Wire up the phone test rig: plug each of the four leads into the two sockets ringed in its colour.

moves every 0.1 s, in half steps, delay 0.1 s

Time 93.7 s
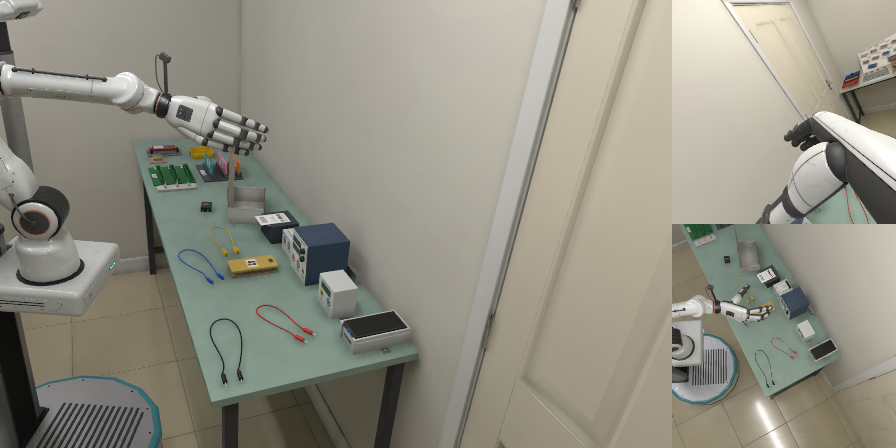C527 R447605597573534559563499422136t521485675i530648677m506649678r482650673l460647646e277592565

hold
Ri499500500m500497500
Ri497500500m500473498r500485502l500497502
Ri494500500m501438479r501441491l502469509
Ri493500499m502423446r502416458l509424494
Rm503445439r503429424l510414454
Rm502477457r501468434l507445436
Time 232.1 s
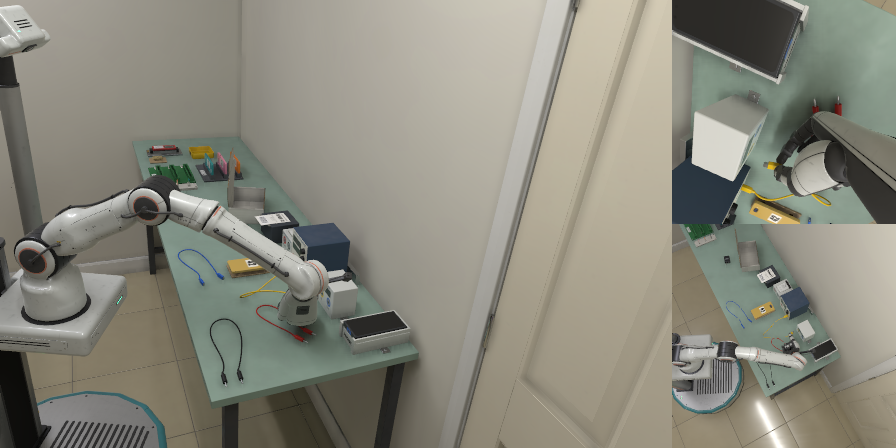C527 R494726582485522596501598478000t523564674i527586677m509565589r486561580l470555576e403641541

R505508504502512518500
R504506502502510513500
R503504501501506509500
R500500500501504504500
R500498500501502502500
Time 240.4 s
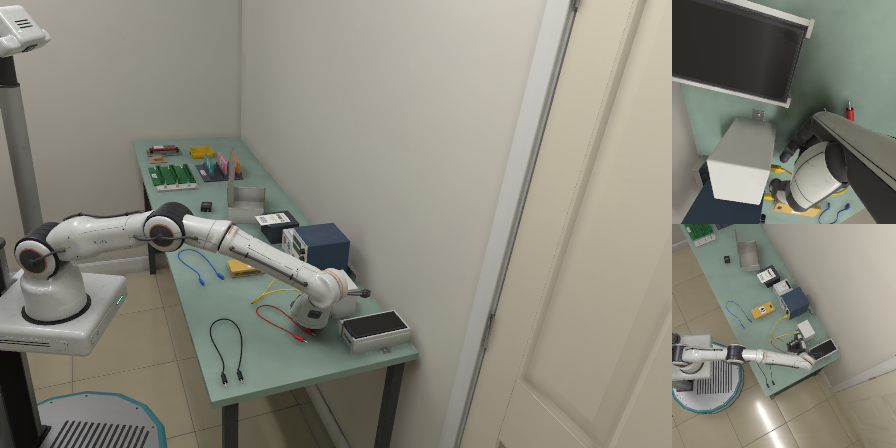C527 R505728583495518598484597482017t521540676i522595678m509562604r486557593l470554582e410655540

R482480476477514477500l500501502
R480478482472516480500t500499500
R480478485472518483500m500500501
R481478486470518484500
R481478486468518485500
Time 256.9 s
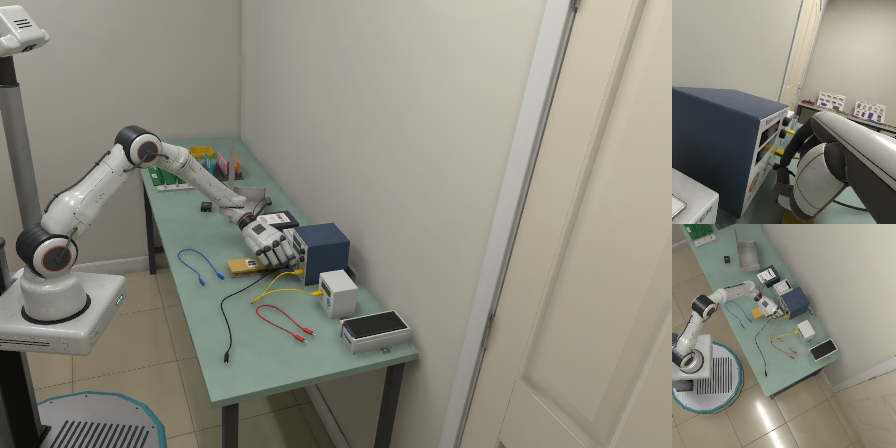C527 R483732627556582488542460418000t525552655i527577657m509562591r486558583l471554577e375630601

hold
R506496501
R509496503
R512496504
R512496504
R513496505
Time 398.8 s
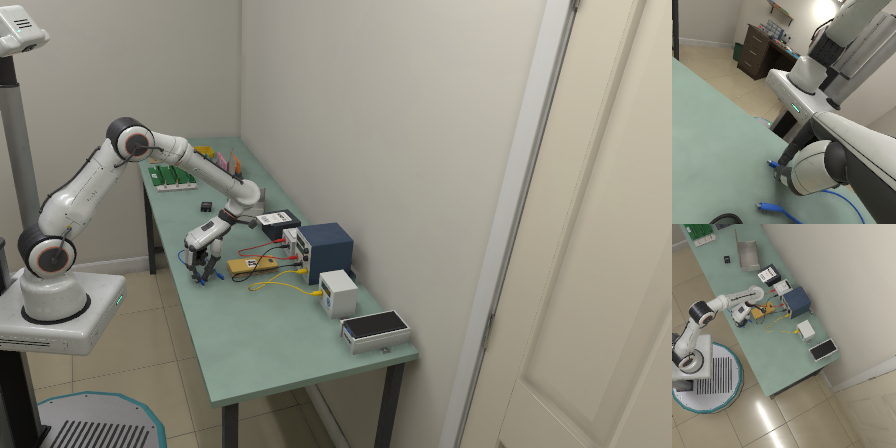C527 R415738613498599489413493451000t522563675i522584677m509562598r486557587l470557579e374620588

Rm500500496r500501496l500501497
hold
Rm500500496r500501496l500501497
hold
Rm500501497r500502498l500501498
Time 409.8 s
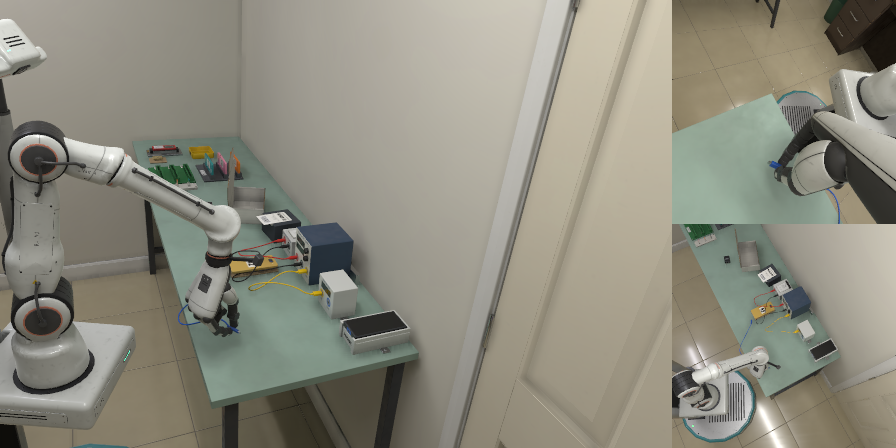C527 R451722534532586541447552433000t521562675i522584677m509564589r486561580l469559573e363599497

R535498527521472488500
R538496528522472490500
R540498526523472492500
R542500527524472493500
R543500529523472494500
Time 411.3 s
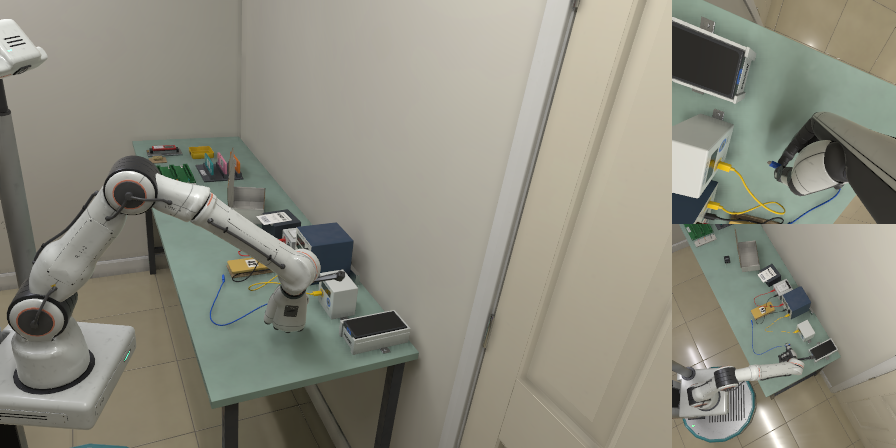C527 R489723565483537592498593463000t521562675i522584677m509564589r486561580l469559573e407617502

R542510520518486505500
R532508512515490504500
R522506507511494502500
R513502505508498502500
R506500501
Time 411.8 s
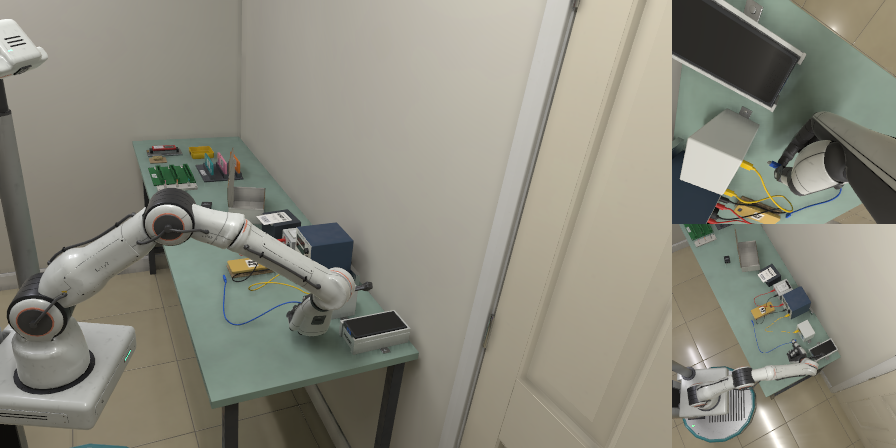C527 R499726570469522592498597476000t521562675i522584677m509564589r486561580l469559573e423633503

hold
hold
hold
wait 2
R497496499
hold
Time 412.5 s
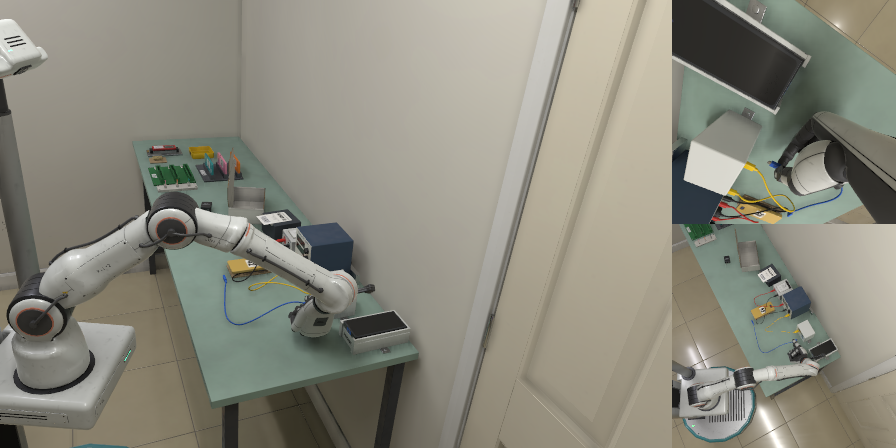C527 R500726571469520593497597478000t521562675i522584677m509564589r486561580l469559573e424634503

hold
hold
R502500499504500499500
R506504501507502500500
R511510502512504499500
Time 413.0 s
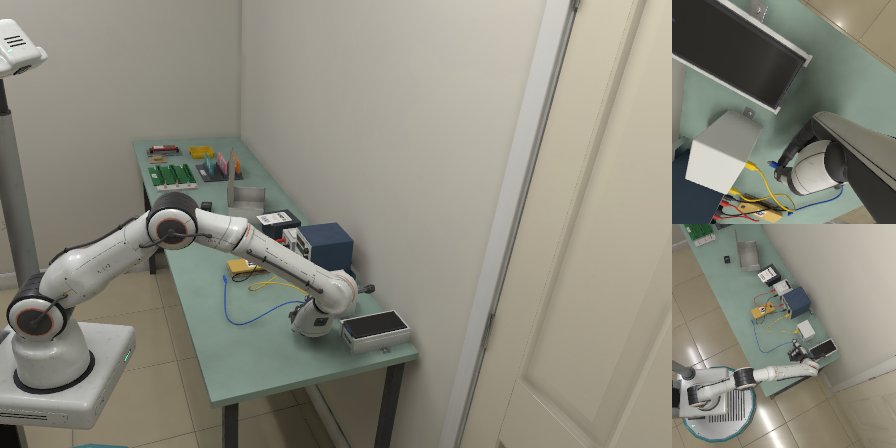C527 R500726571469519593497598480000t521562675i522584677m509564589r486561580l469559573e424634503

R515512504513504498500
R518512505513504498500
R519508507509504499500
R513506505504502499500
R509500503
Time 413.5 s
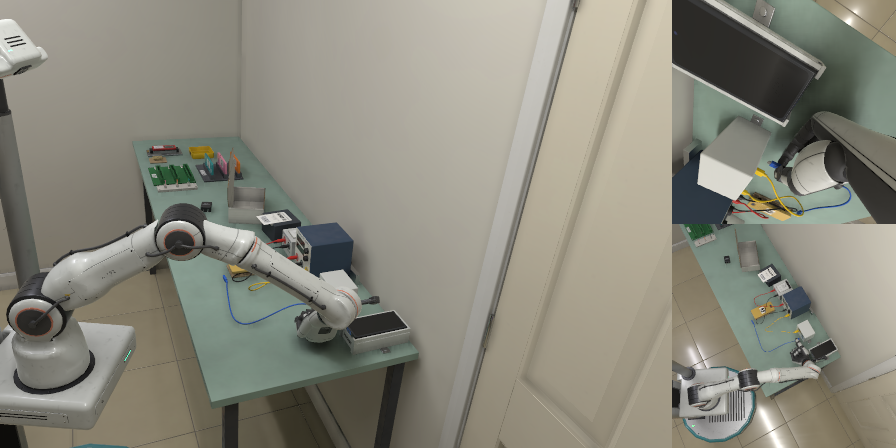C527 R505729573472510596497599489000t521562675i522584677m509564589r486561580l469559573e428640502

R503498501
R500498500
hold
hold
hold
R503498501501498504500
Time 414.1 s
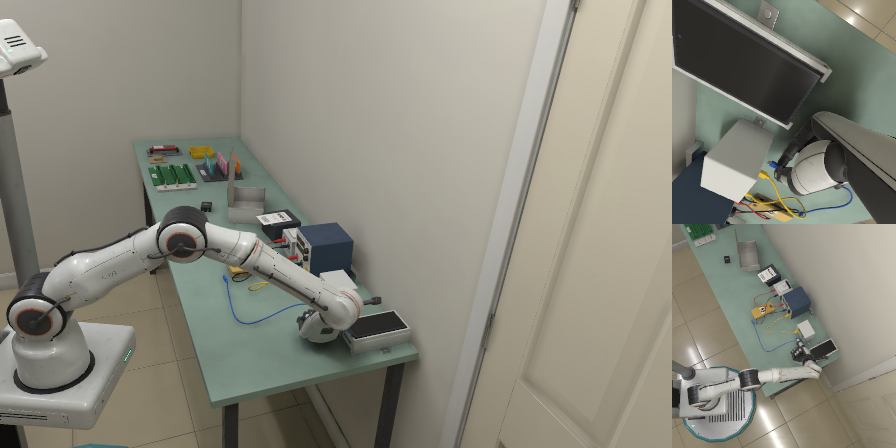C527 R506729573472509596498599490000t521562675i522584677m509564589r486561580l469559573e429641502

R508500502498496508500
R509502503
R507498503500498500500
R504496502
R506498501
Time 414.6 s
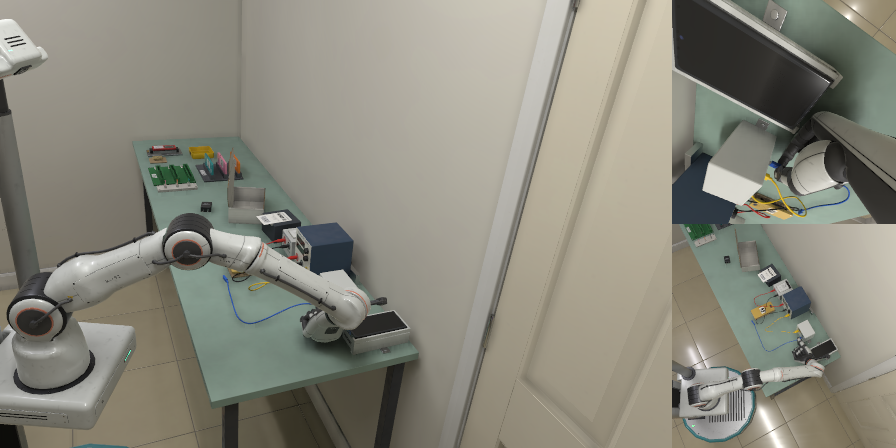C527 R508729574470509595494599489000t521562675i522584677m509564589r486561580l469559573e432646503

hold
R503498501
R503496501
R504498502
hold
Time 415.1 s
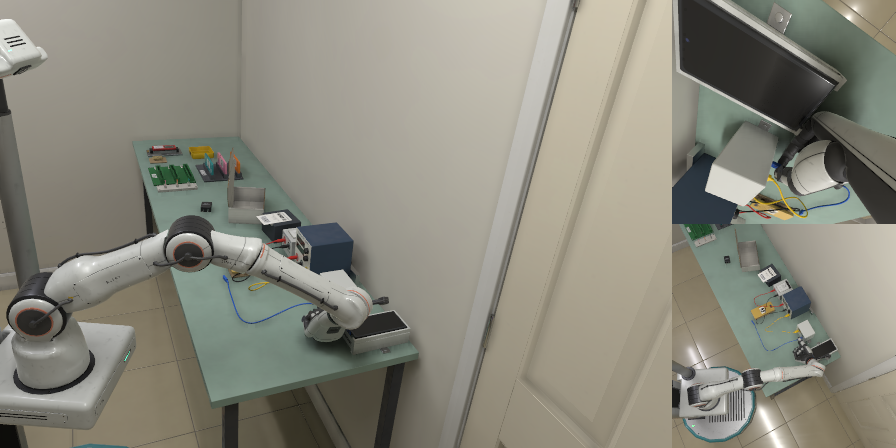C527 R509730575470509595494599488000t521562675i522584677m509564589r486561580l469559573e432647503

hold
hold
R499496498
R495496496
R494494494
hold
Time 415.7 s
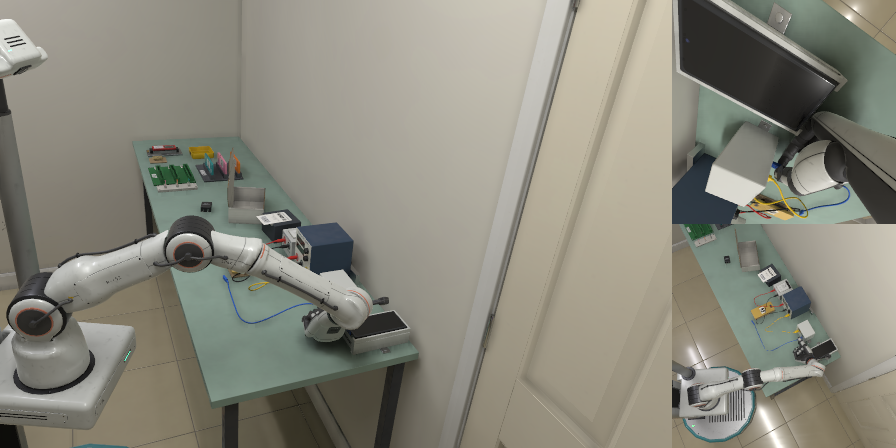C527 R509730575470509595494599489000t521562675i522584677m509564589r486561580l469559573e432647503

R499496496
R501498497
R502498499
R504498499
hold
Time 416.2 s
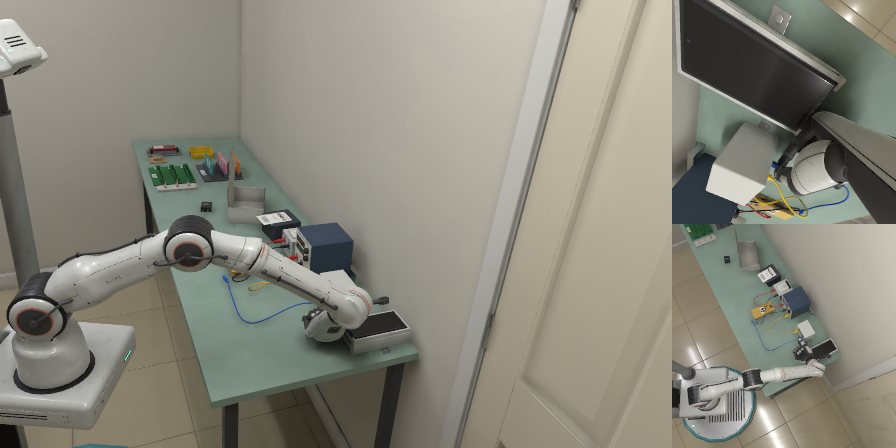C527 R509729574470509595494599489000t521562675i522584677m509564589r486561580l469559573e432647503

R502496499
hold
hold
R499496498
R495496496
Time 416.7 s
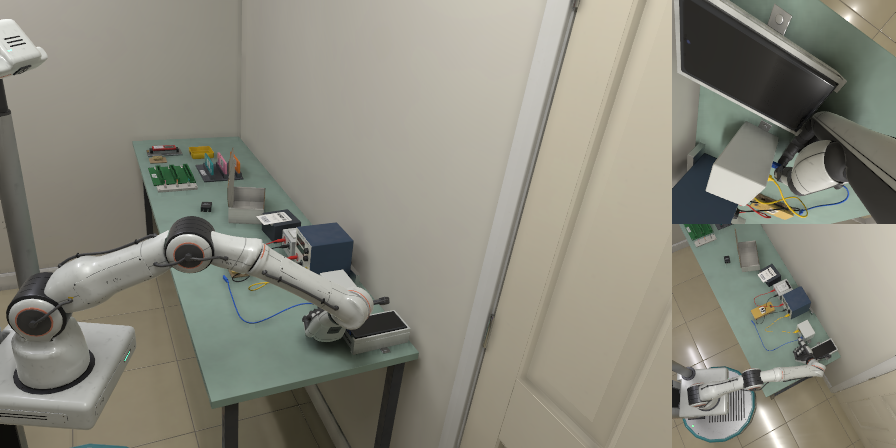C527 R510729574470509595494599489000t521562675i522584677m509564589r486561580l469559573e433648503

R493496497
R493496500
R496498501
R500498500t504534483i507464483
R502498499
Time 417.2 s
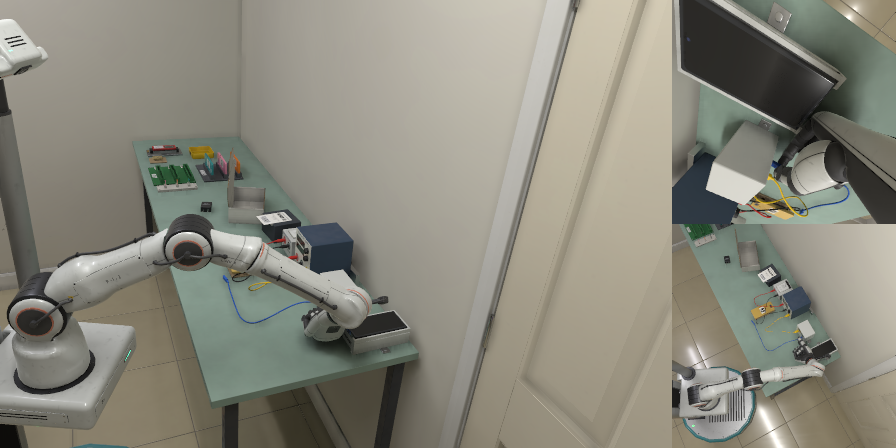C527 R509729575470509595495599489000t522562675i522584677m509564589r486561580l469559573e432647503

R503498501
R503498501
hold
hold
R497496499
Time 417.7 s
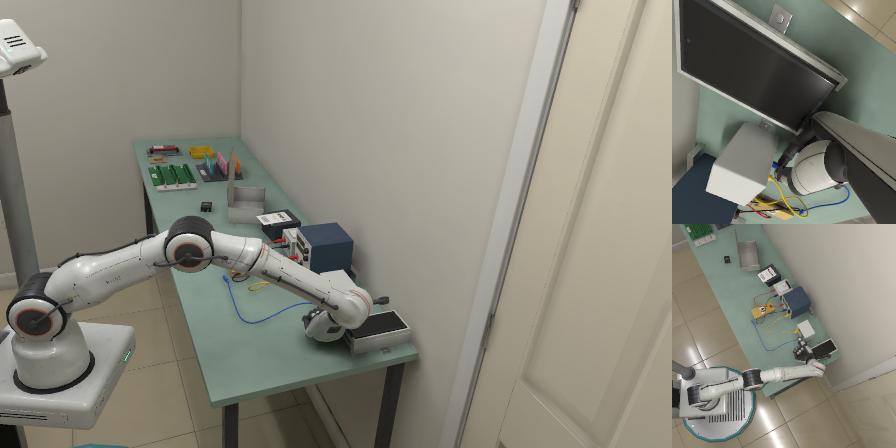C527 R509729575470509595494599488000t521563675i522584677m509564589r486561580l469559573e433648503

R493496497
R494494494
R497494492
R498496494
R501496497
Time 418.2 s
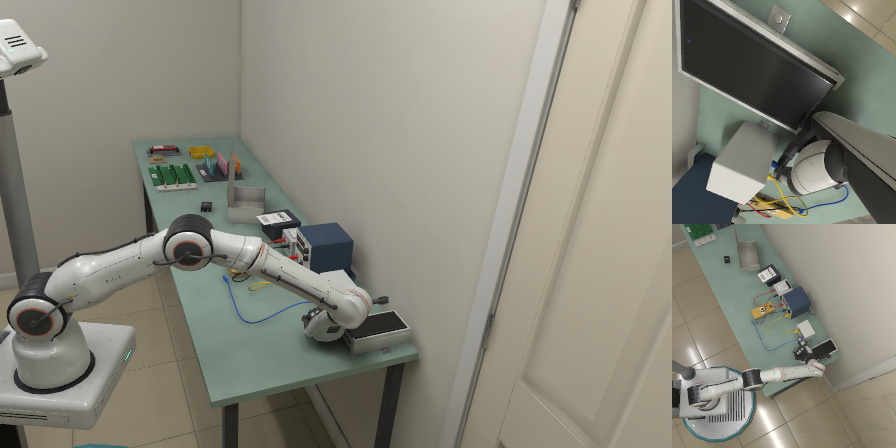C527 R509729574470509595495599489000t522562675i523584677m509564589r486561580l469559573e432646503

R503496498
R504496499
hold
hold
R498496497
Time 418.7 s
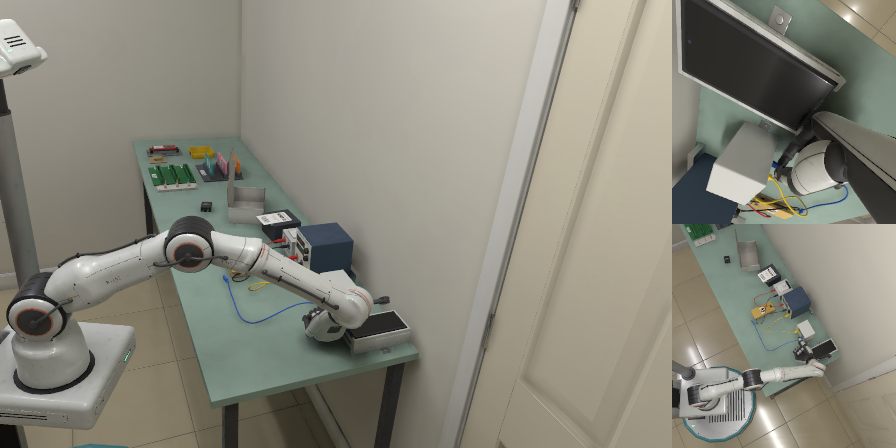C527 R510729574469509595494599488000t521563675i522584677m509564589r486561580l469559573e433648503

R493496497
R492500498
R489502502
R494502502
hold
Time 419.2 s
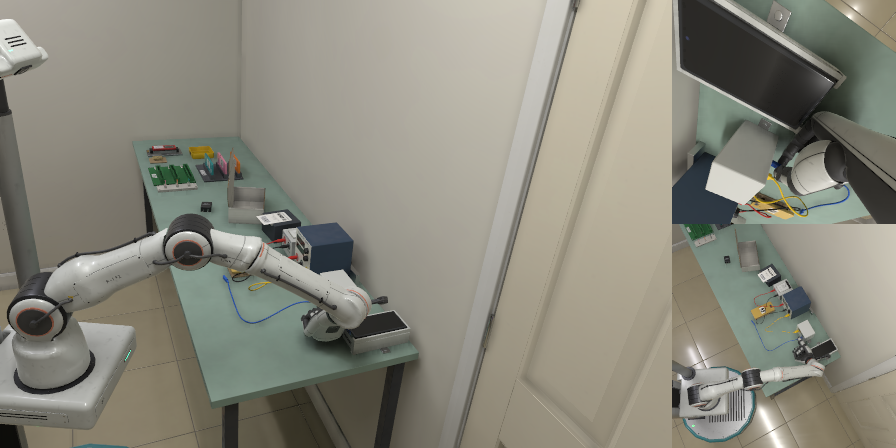C527 R509729575470509595495599489000t522562675i523584677m509564589r486561580l469559573e432646503

R500500500
R501500502
R501500502
R504498502
hold
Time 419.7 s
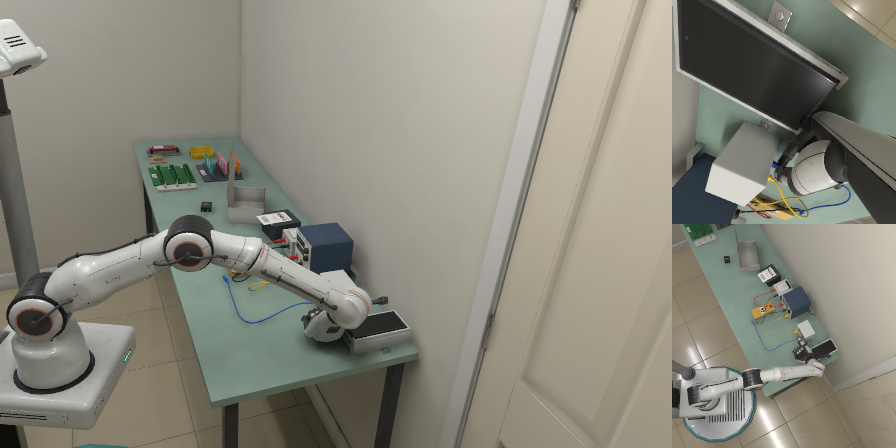C527 R509730575470509595494599489000t521563675i522584677m509564589r486561580l469559573e432647503

hold
hold
R500494500
R501494497
R502494499500500500500
R504494499499500503500
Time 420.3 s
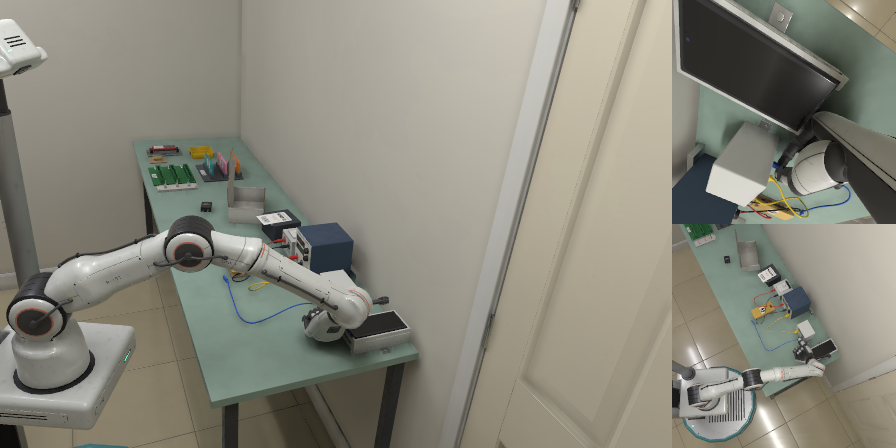C527 R509730575470509595494599488000t520563675i522584677m509564589r486561580l469559573e433648503

R506492501499500503500
R507492503499500503500
hold
R506494501
hold
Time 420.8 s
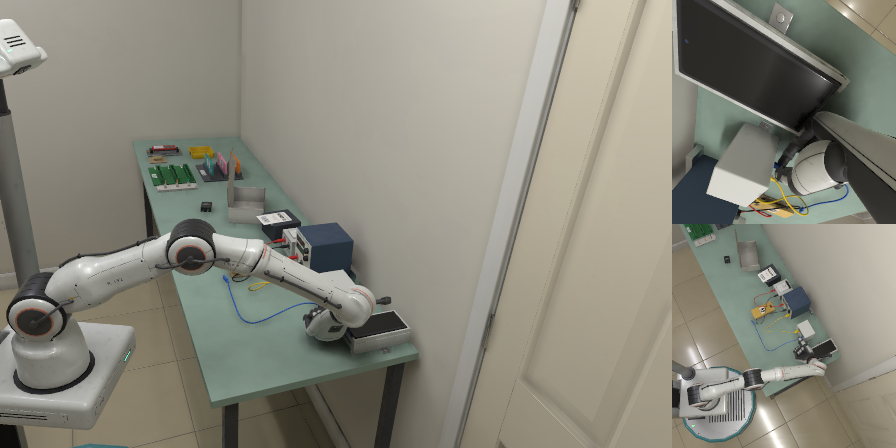C527 R510729575469510595491599487000t520563675i522584677m509564589r486561580l469559573e433650504

Rt507533484i507463482
hold
R504494502
R508492504500502500500
R511492505
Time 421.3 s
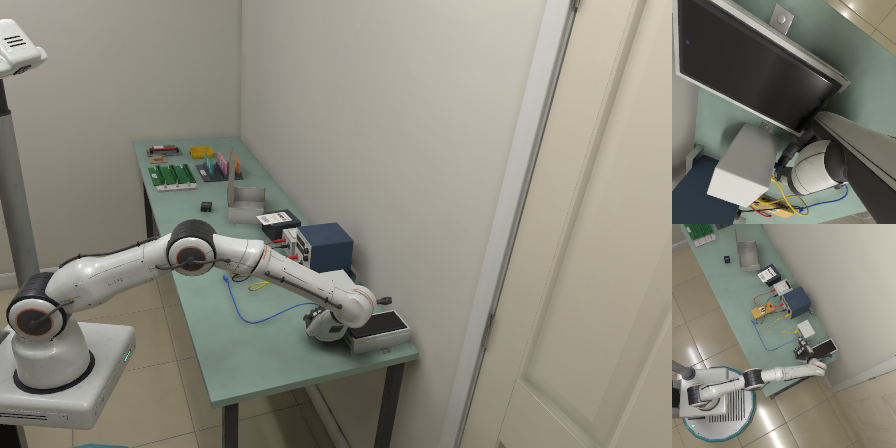C527 R510729575469510595491599487000t521563675i523584677m509564589r486561580l469559573e434650504

R511492505501500502500
Rt506534483i506464484m500500499
hold
hold
R503492501502502496500t506526488i505472488
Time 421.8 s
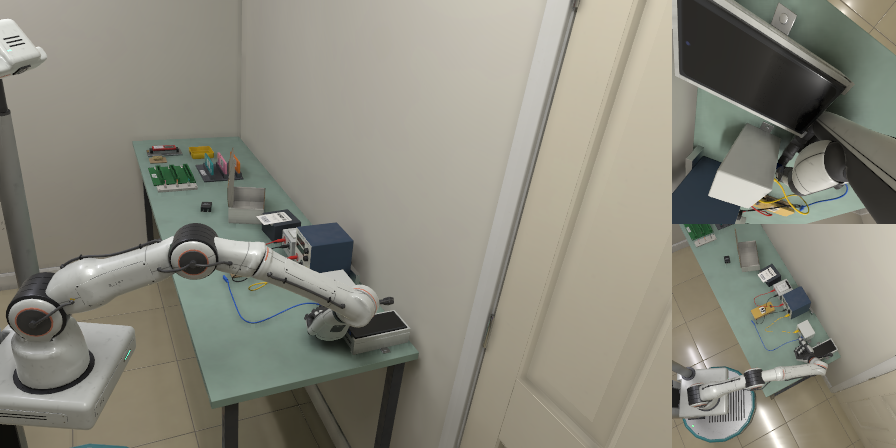C527 R511729575468510594489598486000t519564675i523585678m509564589r486561580l469559573e435652504

R499492498t502509497i501490497
R499492498502502496500t500499500i499500500
R501494497502500496500t499498500i499501500
R498494497502500496500t500498500i500501500
R498494497t500498500i500501499
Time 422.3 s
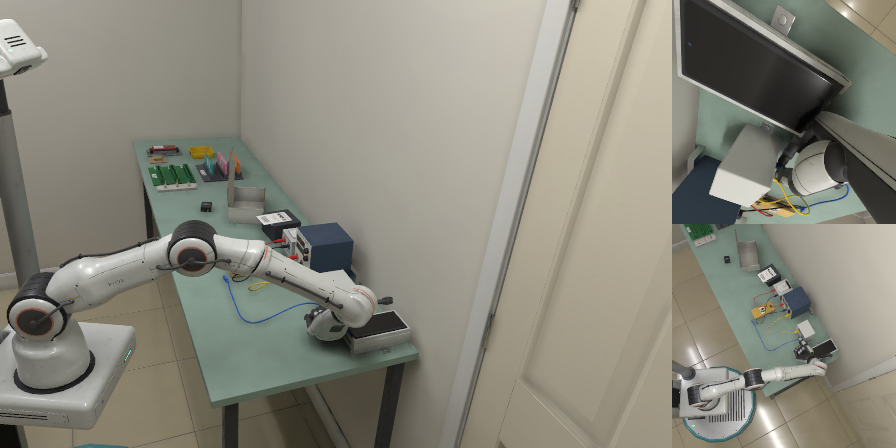C527 R511729575469509595491599487000t519562675i522588678m509564589r486561580l469559573e434650504

Rt500492500i499504499m500500503r500499502l500499502
Rt501484501i499507499m500500506r500498506l500500504
Rt502485502i499507500m500499506r500498505l500499505
Rt502489501i499504500m500498510r500498509l502496506
R498500497t501492501i499506501m500500506l501497507
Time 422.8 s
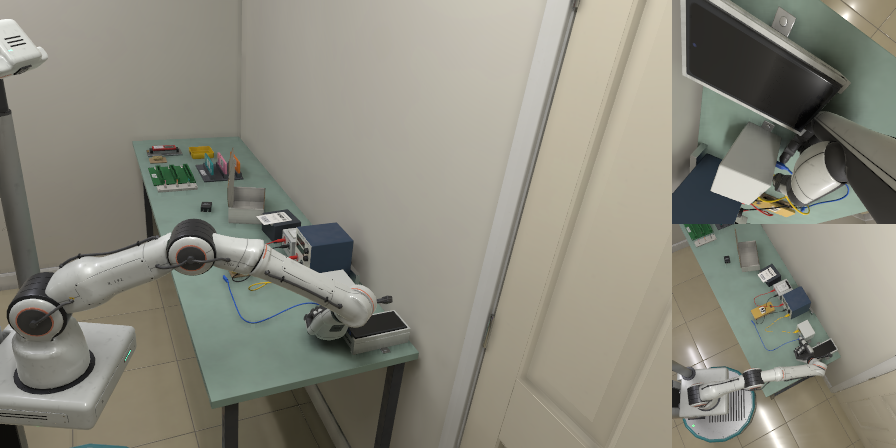C527 R511728575470509595492599488010t520548676i522594677m509563594r486559585l469559576e433649504

R498498487501500497500i499507500m500502506r500499507
R499496477m500500503r500500503
R494488466496498493500t501498500i500505500m500500503r500500502l501500502
R488480460489498488500m500500503
R480468463482498483500i500500501m500500503
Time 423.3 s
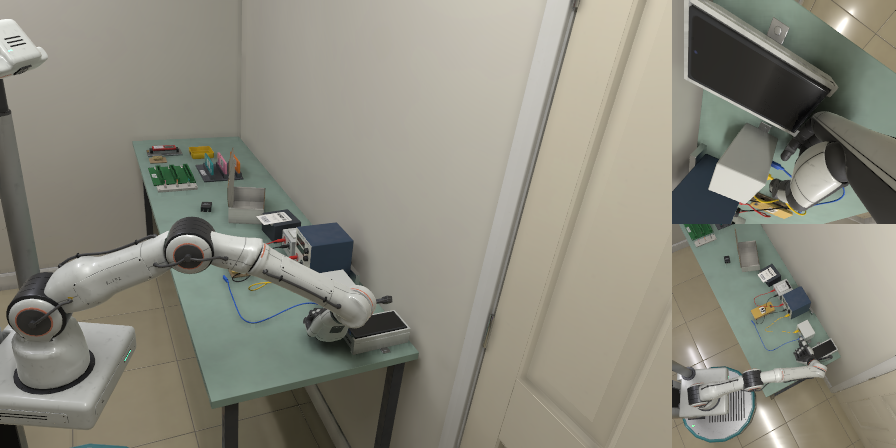C527 R511727571469512594495599486020t521540677i521601678m509562602r486557593l470556584e432647502

R475464471473496482500i500495500
R472464480470494481500i500493500m500499501
R472466483469494482500i500493500
R469466487469494482500i500495500
R467466491468492481500
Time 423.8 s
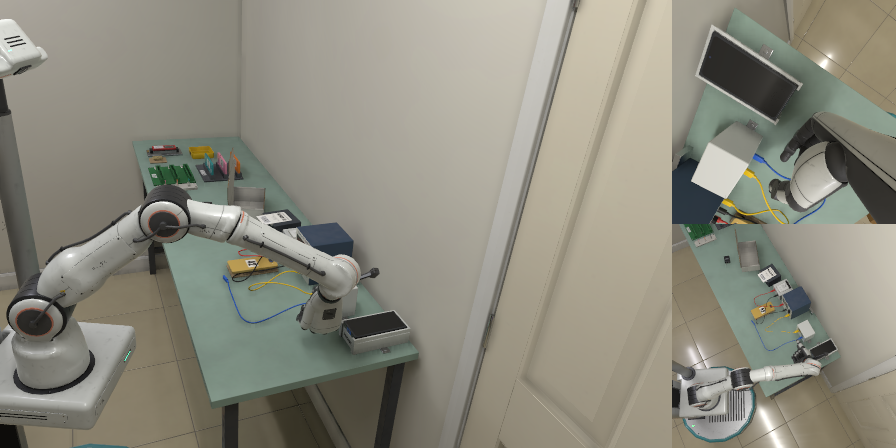C527 R505720563471537588512593465019t521539677i522597678m509562605r486557594l470555584e419628502

R464470497469488480500
R463474503470484481500
R461478510474480484500
R458480516477478484500
R457484522477476484500
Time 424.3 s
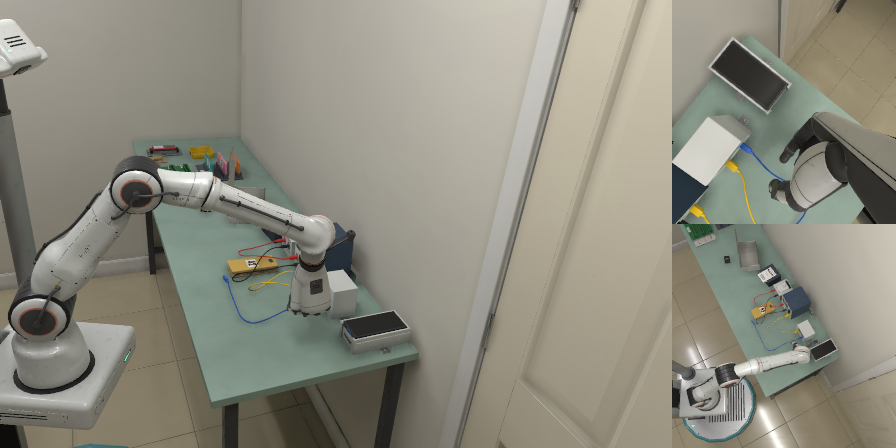C527 R496715562471564571533577445018t521539677i522594678m509562605r486557594l470555584e404616506

R455486526479472483500
R455488526482472483500
R454488524482474483500
R454488524483474482500
R454488524485474481500
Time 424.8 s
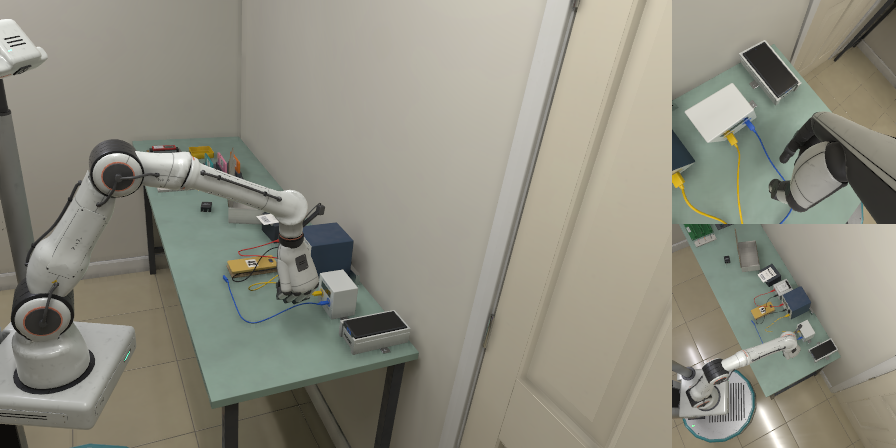C527 R484712567468581550558558443018t521539677i522594678m509562605r486557594l470555584e392609510

R454488524485474481500
R452488525487474480500
R451490524488474479500
R451492524489474481500
R450494526491472480500
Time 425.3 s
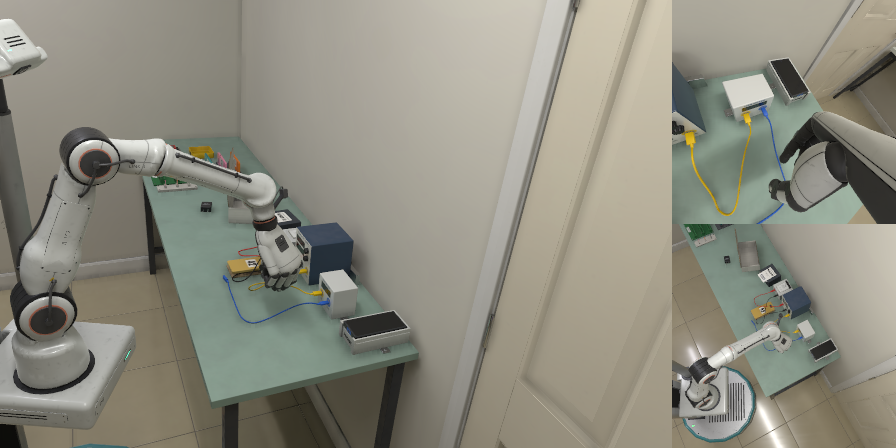C527 R472711573474592530580538453018t521539677i522594678m509562605r486557594l470555584e379604510

R450500529492472481500
R449508535496470483500
R449514542497468485500
R448520545498468487500
R449524549498468487500
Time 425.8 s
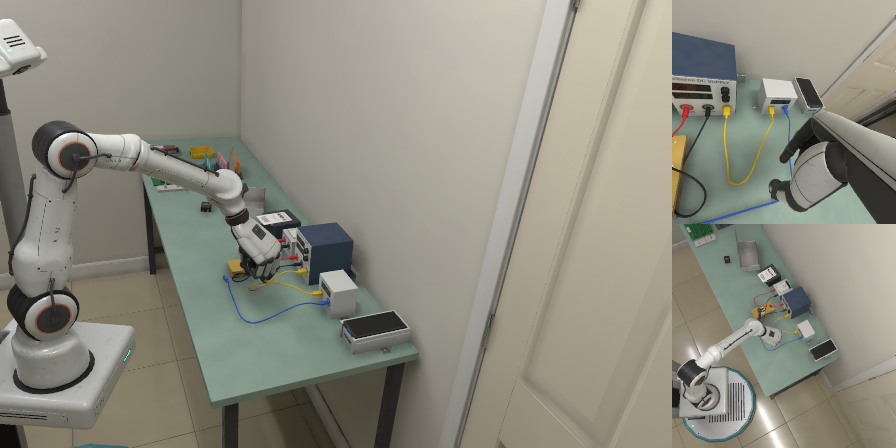C527 R459712582485597518595519476018t521539677i522594678m509562605r486557594l470555584e369601508

R447524550501468487500
R447524550502466489500
R448524547502466489500
R449526546504468488500
R454524543505472489500
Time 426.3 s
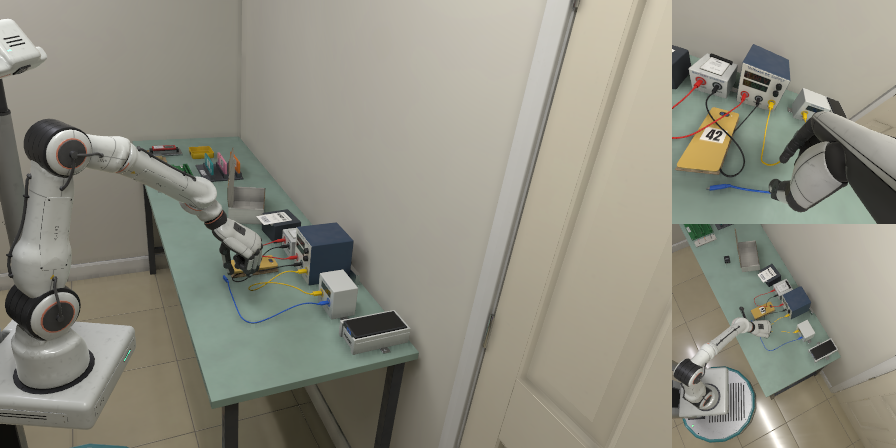C527 R445719596492599512599507508018t521539677i522594678m509562605r486557594l470555584e366601509

R460520537504474492500
R467516530504478495500
R474512522504484495500
R483508514503490498500
R490504507502494499500
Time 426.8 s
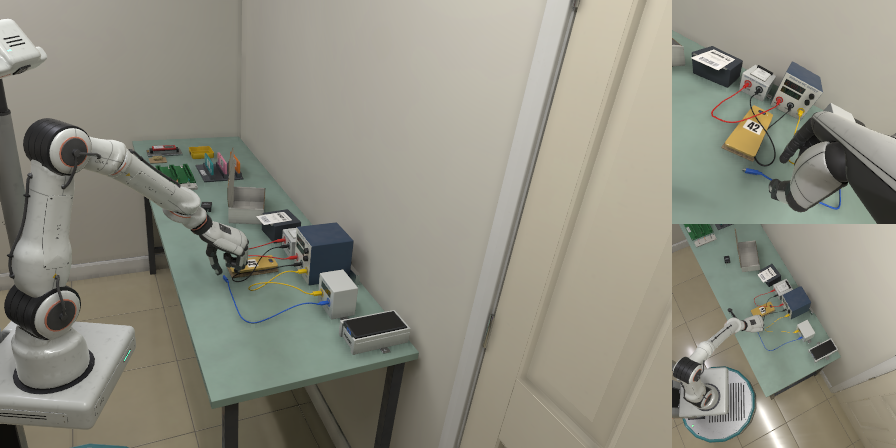C527 R436725607497599513595498530018t521539677i522594678m509562605r486557594l470555584e365601512

hold
hold
hold
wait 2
R502500499
hold
